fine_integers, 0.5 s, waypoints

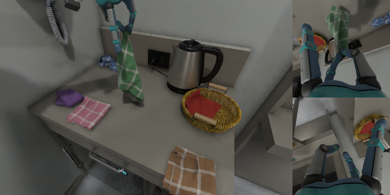R 332 -299 318, 58 1 -81, 78 26 56, 16, tips 0 -15 123, 91 0 113, 0 14 123, -96 0 108. L 543 159 426, 37 -16 -91, 1 99 -17, 0, tips 0 9 124, 85 0 117, 0 -4 123, -76 0 122. Base. Head 13 41. Camera 159 18 533, 73 16 -66, 22 -98 0
33198,-29924,31762,15777,20765,5225,1600,0,-1493,12346,9108,0,11296,0,1447,12284,-9635,0,10847,54325,15877,42634,-316,27509,-2396,0,0,886,12370,8517,0,11741,0,-415,12324,-7583,0,12189,0,0,0,2185,7212

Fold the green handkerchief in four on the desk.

32971,-30143,31748,15850,20702,5211,1642,0,-1555,12307,9473,0,10945,0,1514,12290,-9670,0,10831,54449,15520,42643,-226,27525,-2389,26,0,-56,11797,8502,0,11786,0,880,11528,-7549,0,12204,-34,-8,22,2207,7221
